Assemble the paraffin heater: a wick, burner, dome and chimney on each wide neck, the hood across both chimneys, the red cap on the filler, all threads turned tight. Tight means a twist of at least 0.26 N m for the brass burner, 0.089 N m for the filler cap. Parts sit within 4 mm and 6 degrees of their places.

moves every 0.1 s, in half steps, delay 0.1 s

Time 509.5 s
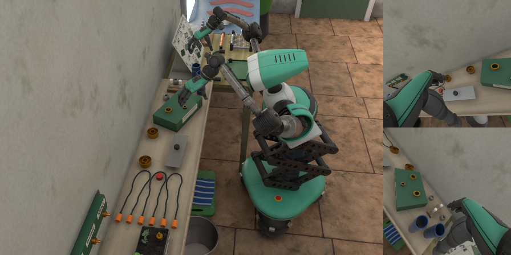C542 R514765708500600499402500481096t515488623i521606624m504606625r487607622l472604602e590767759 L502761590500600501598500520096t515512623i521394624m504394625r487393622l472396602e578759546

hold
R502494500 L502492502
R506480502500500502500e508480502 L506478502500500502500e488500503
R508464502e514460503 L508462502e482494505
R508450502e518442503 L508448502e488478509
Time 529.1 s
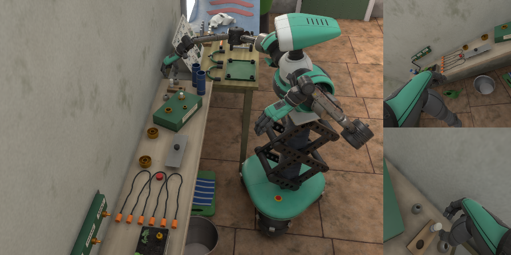C542 R469803706500600500400500497032t515523624i524571625m506570625r490540566l478539559e565768751 L578747524500600500598500520096t515512623i521394624m504394625r487393622l472396602e663756521

hold
R500510498
R502522498
R502536498
R500540500
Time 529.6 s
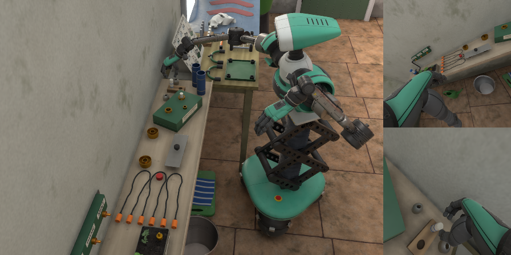C542 R469805705500600500400500497032t515523624i524571625m506570625r490540566l478539559e566769751 L578747524500600500598500520096t515512623i521394624m504394625r487393622l472396602e663756521

R500532500e502502502
R500520500
R500508500
hold
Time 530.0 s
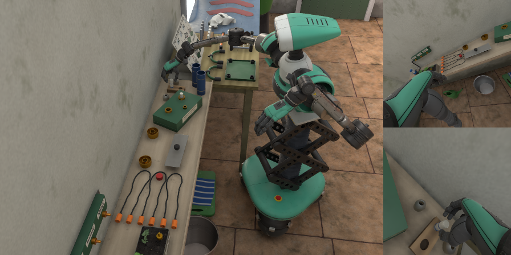C542 R469812705500600500400500497032t515523624i524571625m506570625r490540566l478539559e566770751 L578747524500600500598500520096t515512623i521394624m504394625r487393622l472396602e663756521

hold
hold
Rt500505500i499496500m500495500
R500498500500498500500t500510500i500490500m500490500
Rt500502500i499500500m500499500
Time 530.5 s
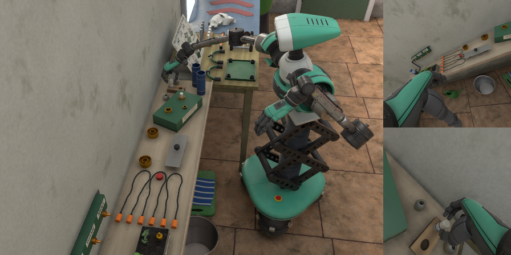C542 R469812705500600500400500496024t515527624i524567625m506566625r490540566l478539559e566770751 L578747524500600500598500520096t515512623i521394624m504394625r487393622l472396602e663756521

R500500500500498500500t500503500i500499500m500499500r500500498l501501498
R502500500500498500500t500502500i500498500m500497500r500500501l501500500
R502500500500498500500i500497500m500496500r500500501
R500498500500498500500t500504500i500496500m500496500l500500501
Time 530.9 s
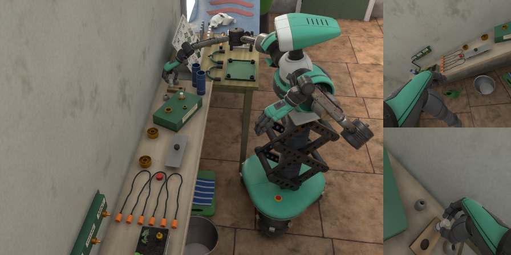C542 R469812705500600500400500495019t515530624i524565625m506563625r490540565l479539559e566770751 L578747524500600500598500520096t515512623i521394624m504394625r487393622l472396602e663756521

R500500500500498500500t499500500i500501500m499500500
R500500500500498500500t500503499i500499500m500498499r500500498l500500499
Rt500504499i500499500r500500497l500500498
Rl500500497
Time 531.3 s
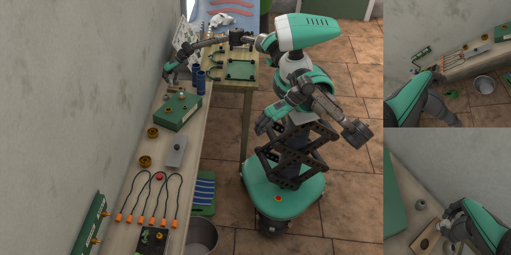C542 R469812705500600500400500494016t515532624i524563625m506562625r490540565l479539559e566770751 L578747524500600500598500520096t515512623i521394624m504394625r487393622l472396602e663756521

Rm500498500r500500497
R500496500l500501498
R500488500r500501498
R500480500i500499500
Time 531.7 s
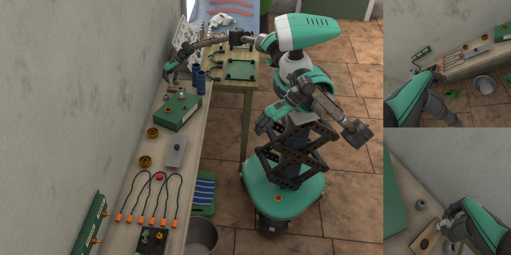C542 R469812705500600500400500494014t515533624i524562625m506561625r490540562l478540556e566770751 L578747524500600500598500520096t515512623i521394624m504394625r487393622l472396602e663756521

R500472500m500497499
R500466500
R500454500
R500442500i500499500
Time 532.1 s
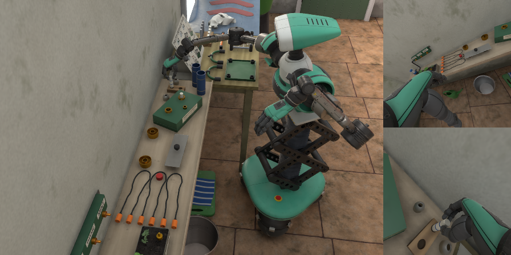C542 R469804705500600500400500494013t515533624i524562625m506560625r490541561l478540555e566768751 L578747524500600500598500520096t515512623i521394624m504394625r487393622l472396602e663756521

R500434500
R502438500
R500452500t500503500
R500470500
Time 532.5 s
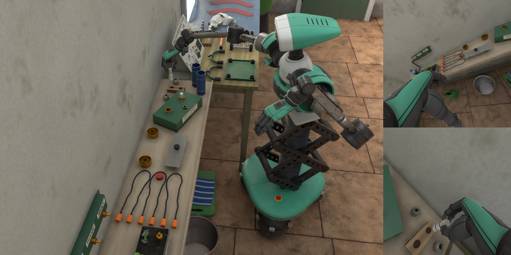C542 R470792705500600500400500494012t515533624i524561625m506560625r490541561l478540555e564766750 L578747524500600500598500520096t515512623i521394624m504394625r487393622l472396602e663756521

R500486500t500503499
Rt500504499i500499500m500497500
Rt500503499
hold
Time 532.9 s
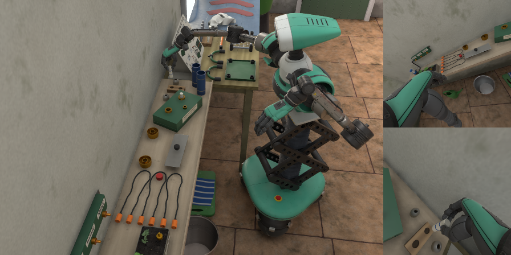C542 R469790705500600500400500494011t516534624i524561625m507560626r490541561l478540555e564765749 L578747524500600500598500520096t515512623i521394624m504394625r487393622l472396602e663756521

hold
Rt500502500 B501503499
Rm500498499r500500501 B504511498
Rt500501500l501500501 B509522497
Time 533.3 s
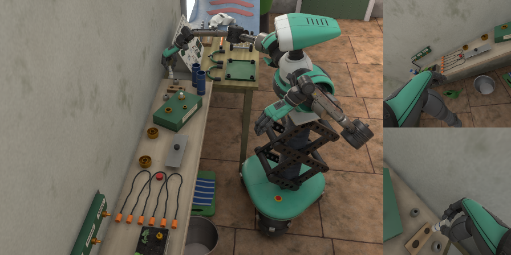C542 R469790705500600499400500494011t516533624i524561625m507559626r490541561l478540555e564765748 L577746524500600500598501519096t515512623i521394624m504394625r487393622l472396602e662756519

Rr500500502 B513532495
Rl500499502 B516540493
B519547492
Rr500500501 B521554491
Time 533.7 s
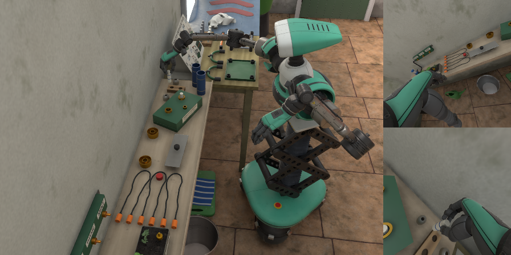C542 R467790692500600500400500495012t516533625i524561625m507559625r490541563l479539557e563765737 L573747509500600500598500518096t515512623i521394624m504394625r487393622l472396602e658756507

B523558490
B525561489
Rr500500501l501500501 B526563489
B525563490
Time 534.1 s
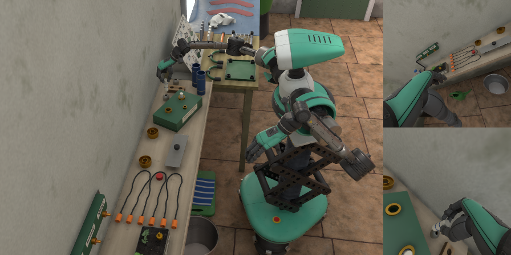C542 R464790670500600500400500498012t516533625i524561625m507559625r491541564l478539558e561765713 L563747484500600500599500515096t515512623i521394624m504394625r487393622l472396602e649756481

B524560490
B522556491
B520550491
B517543492
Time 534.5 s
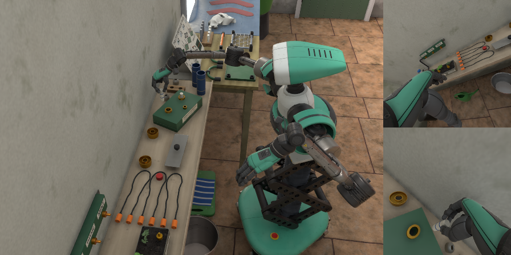C542 R459790646500600500400500502012t516533625i524561625m507559625r491541565l479539559e557765683 L552747457500600500599500512096t515512623i521394624m504394625r487393622l472396602e637756447

B514536494
B511527496
B507517497
hold
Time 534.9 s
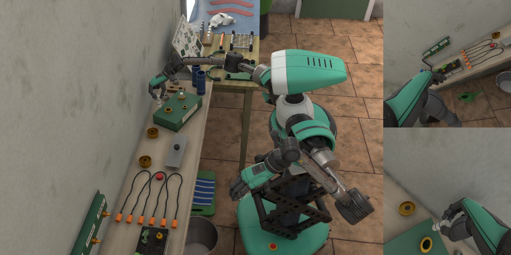C542 R456790635500600500400500503012t516533625i524561625m507559625r491541565l479539559e555765671 L547748445500600501599500510096t515512623i521394624m504394625r487393622l472396602e631756434

hold
hold
hold
hold
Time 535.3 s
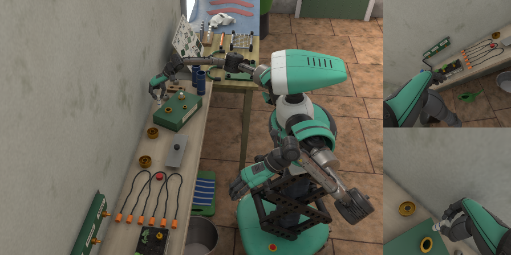C542 R457790637500600500400500503012t516533625i524561625m507559625r491541565l479539559e555765671 L547747446500600500599500510096t515512623i521394624m504394625r487393622l472396602e631756434

hold
hold
hold
hold
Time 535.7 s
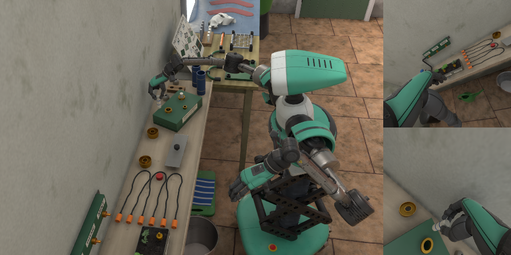C542 R457790636500600500400500503012t516533625i524561625m507559625r491541565l479539559e555765671 L547747445500600500599500510096t515512623i521394624m504394625r487393622l472396602e631756434

hold
R508498501
R519500503500502500500
R534500507500504500500
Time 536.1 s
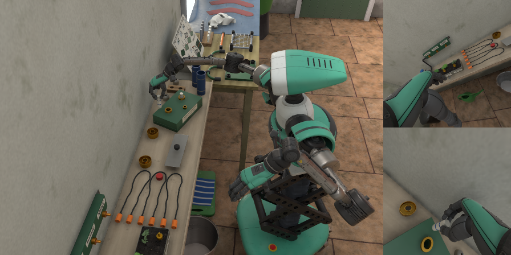C542 R458790636500600500400500503012t516533625i524561625m507559625r491541565l479539559e555765672 L547747446500600500599500510096t515512623i521394624m504394625r487393622l472396602e631756434

R544502507500504500500
R542508507500504500500
R534514507500504500500
R519516503
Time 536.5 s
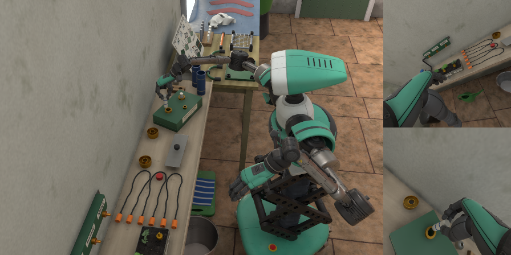C542 R467791638499600500400499507012t516533625i524561625m507559625r491541565l479539559e563764677 L547747446500600500599500510096t515512623i521394624m504394625r487393622l472396602e631756434

R506512501
R502508500500500498500
hold
hold
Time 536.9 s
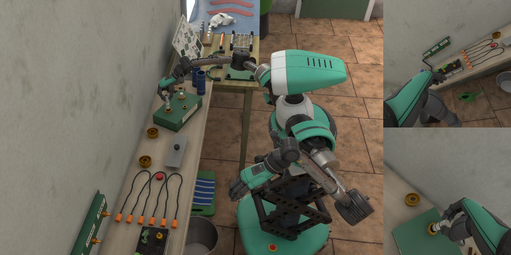C542 R468793638500600500400500507012t516533625i524561625m507559625r491541565l479539559e564765678 L547747446500600500599500510096t515512623i521394624m504394625r487393622l472396602e631756434

hold
hold
R500504500
R498506500500506498500
